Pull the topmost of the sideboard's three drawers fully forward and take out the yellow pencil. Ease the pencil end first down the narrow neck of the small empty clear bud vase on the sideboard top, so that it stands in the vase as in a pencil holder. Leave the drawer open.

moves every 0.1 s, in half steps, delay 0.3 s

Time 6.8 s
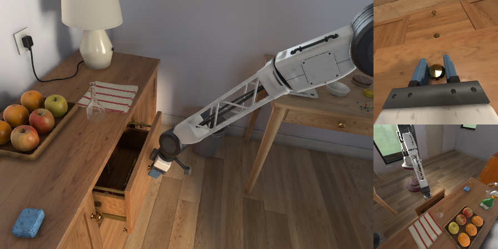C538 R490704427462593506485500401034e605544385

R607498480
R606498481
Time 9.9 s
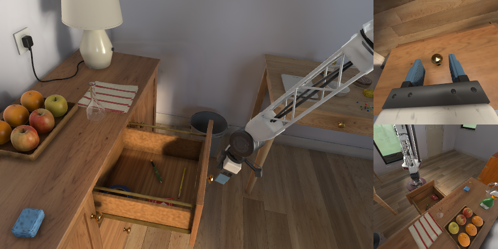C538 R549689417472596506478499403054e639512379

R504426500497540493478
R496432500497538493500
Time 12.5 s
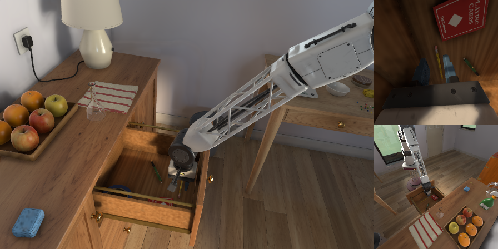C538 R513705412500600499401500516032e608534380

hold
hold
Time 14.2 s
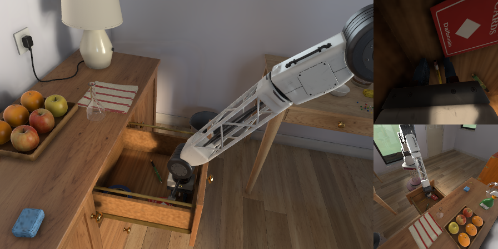C538 R513720412500600500401500516032e601545382

hold
hold
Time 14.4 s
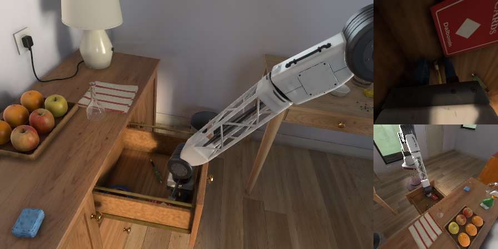C538 R513721412500600500401500516028e601545382

hold
hold
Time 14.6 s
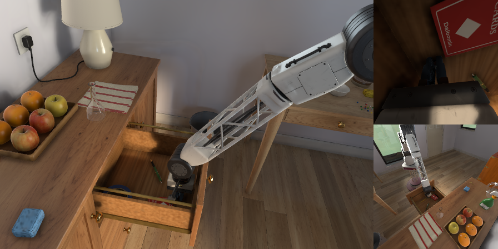C538 R513721412500600499401500516007e601545382

R500490500
R500474500
R498454501
R496436500498500501500
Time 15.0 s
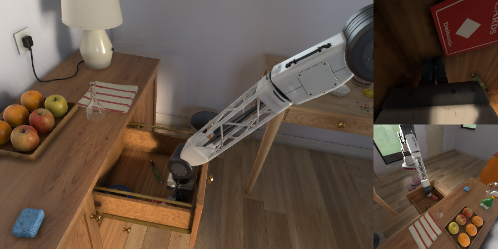C538 R513721412500600499401500516007e601545382

R489418500495502504500
R485408500494506507500
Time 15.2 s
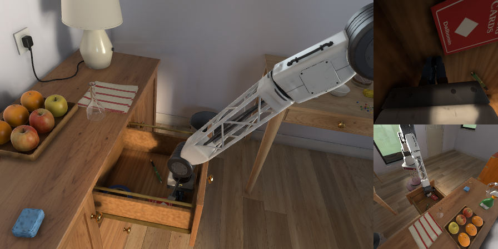C538 R513718412500600500401500516007e602543382

R478398499491508509500
R473394499487510510500
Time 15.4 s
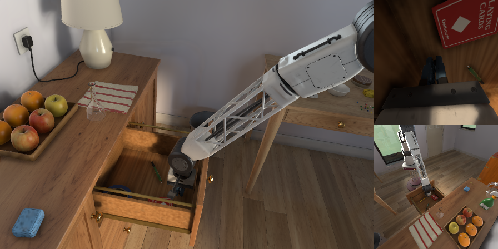C538 R513712412500600499401500516007e605539381

R469390503484512514500
R468392506483512516500
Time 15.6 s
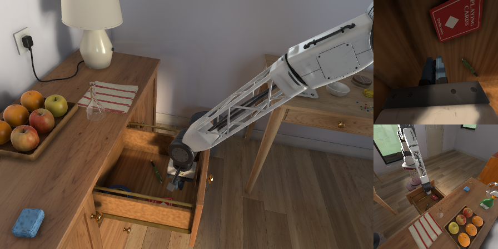C538 R511702412497600497402498518007e609533380

R463392510480514518500
R460394513476516520500
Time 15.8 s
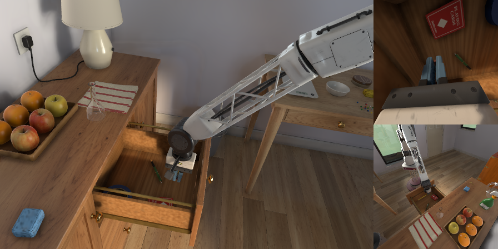C538 R508691412493600493402495521007e613527379

R460398518475518522500
R458402519474520525500
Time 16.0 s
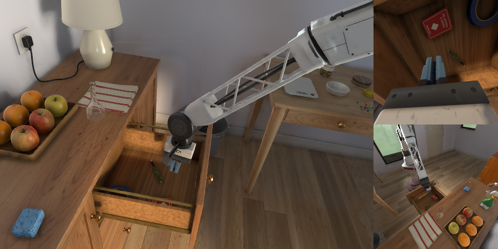C538 R505679413487598487404490526007e618522379

R458402519474520525500
R459404521473518523500
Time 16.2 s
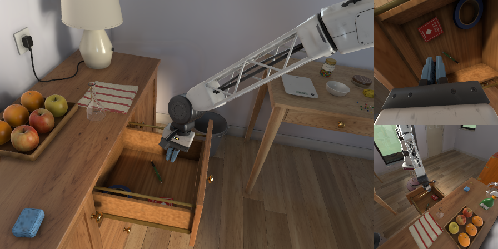C538 R501668414479596480407486533007e622519380

R458402519475518522500
R459402521475518522500
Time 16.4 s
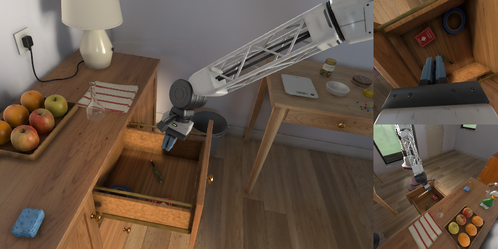C538 R496657416469591474411482541007e626516381

R459400521476520524500
R459402521474520525500
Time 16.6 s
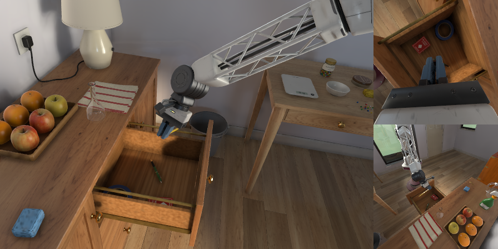C538 R492647418459585467415479549007e629514382

R459402521474518525500e515482509
R460402522474518525500
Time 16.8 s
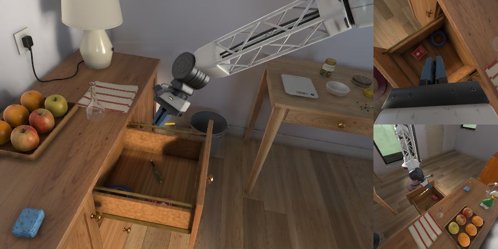C538 R488636420451579463421477557007e631512383

R460400522476520524500
R458404523475520522500
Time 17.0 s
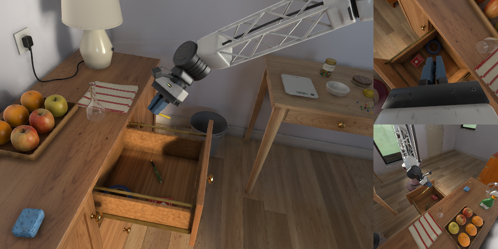C538 R483626422441570460427476564007e634510383

R452408526473518523500
R448414530474518525500
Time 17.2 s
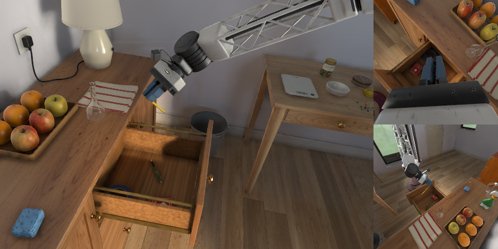C538 R479615425433561458434476571007e635508384

R439422534476520524500
R431432537476520524500
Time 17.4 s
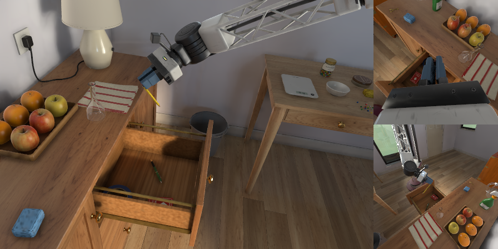C538 R474604427425551458442478578007e636508385

R419444545474520525500
R408454550476518524500
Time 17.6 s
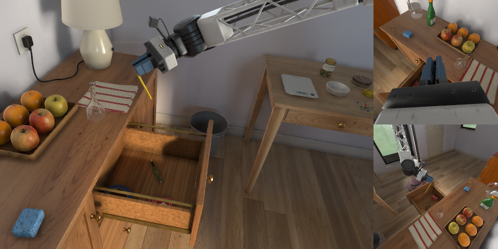C538 R469595430418540459449481584007e635508386

R403472552477518521500
R403484552479516521500
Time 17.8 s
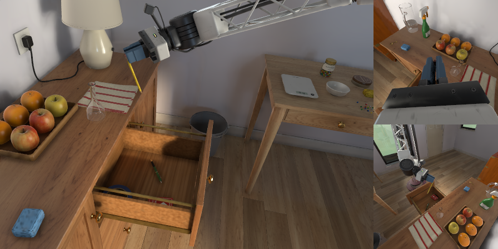C538 R462587434412530462456484589007e633510387

R410496549481514517500
R422502541486512513500
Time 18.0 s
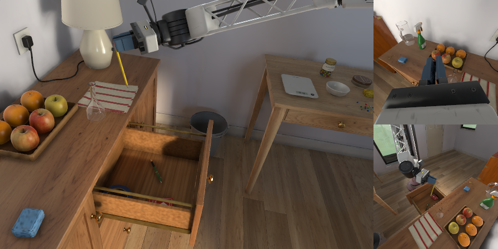C538 R452582440408519466463489592007e627516390

R447504528491508509500
R470504516494506507500
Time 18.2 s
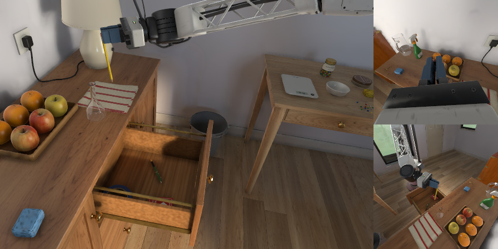C538 R442580446405509470469494595007e621523393

R484502507
hold
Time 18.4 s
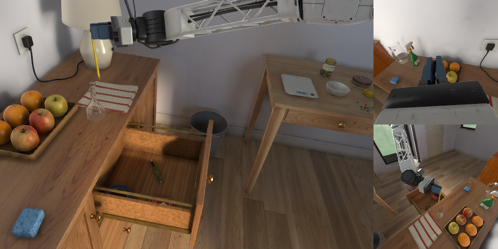C538 R434580450404503473473498596007e614530396

hold
R498502501
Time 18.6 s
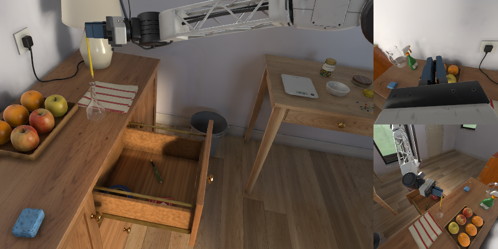C538 R430580452403500475475500597007e612533397

hold
R500502500
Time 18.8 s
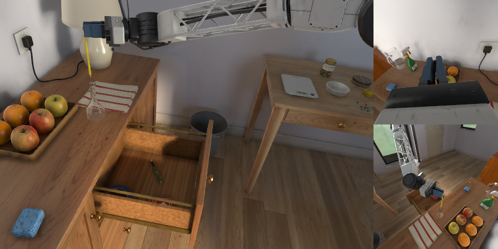C538 R429580453403500476476500597007e611534397

hold
hold
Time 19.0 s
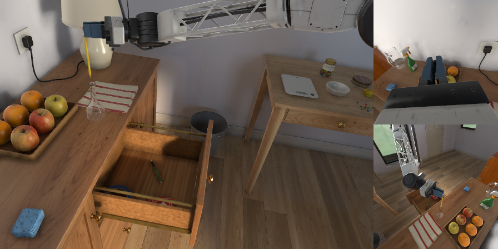C538 R429580453403500476476500597007e611534397

R500508500
R502516499
R502524499
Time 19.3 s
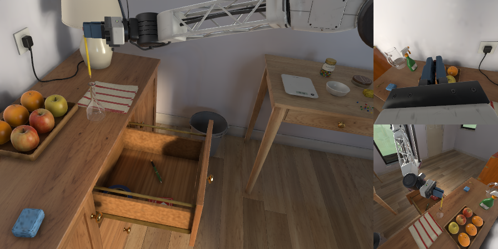C538 R429580453403500476476500597007e611534397

R501528497
R501532497
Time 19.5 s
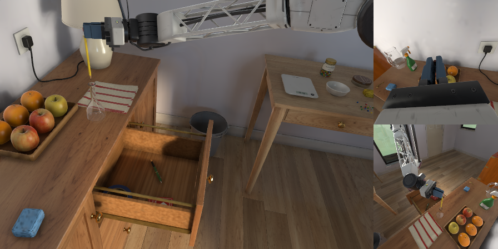C538 R429581453403500476476500597007e611534397

R500534500
R500532500
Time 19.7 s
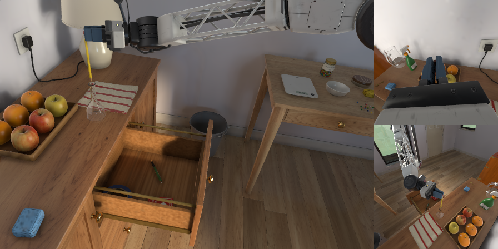C538 R429584452403500476476500597007e611535397

R500536500
R500542500
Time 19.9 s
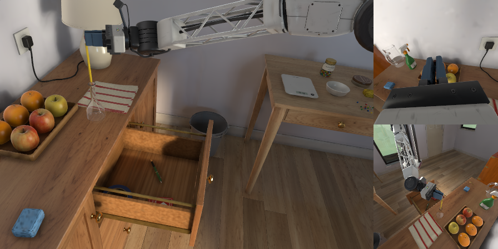C538 R430587452403500476476500597007e610536397

R500550500
R500554500
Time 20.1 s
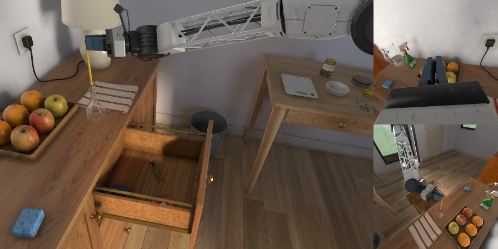C538 R430591452403500476476500597007e609537398

R500556500
R500562500
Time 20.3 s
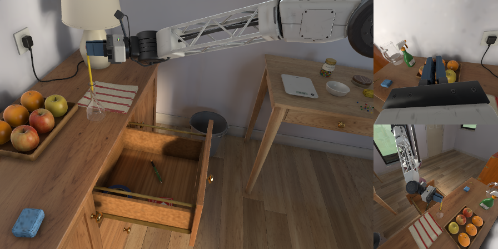C538 R430596452403500476476500597007e608539398

R500560500
R500554500
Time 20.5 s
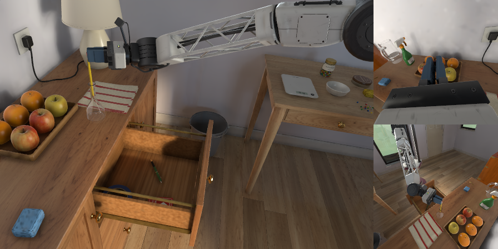C538 R430601452403500476476500597007e607541399

R500544500
R500532500
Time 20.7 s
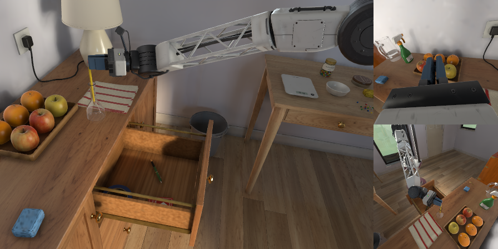C538 R430608452403500476476500597007e606544399

R500524500
R500516500
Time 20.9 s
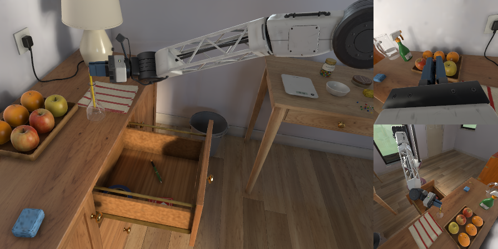C538 R430613452403500476476500597007e605546400

R500514500
hold
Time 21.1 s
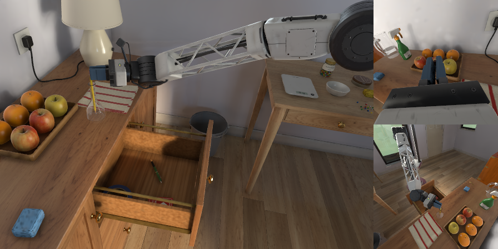C538 R430616452403500476476500597007e604548401

R500504500
hold
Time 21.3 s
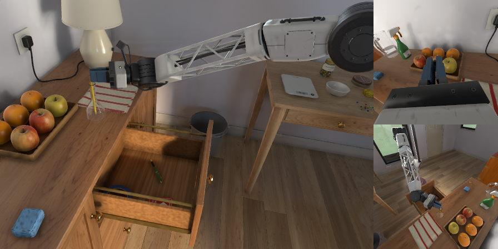C538 R430618452403500476476500597007e603549401

hold
R500500500499500498533
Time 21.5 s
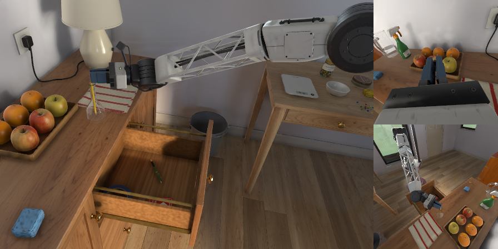C538 R430619452403500476476500597007e603549401

hold
R500500500500500500500
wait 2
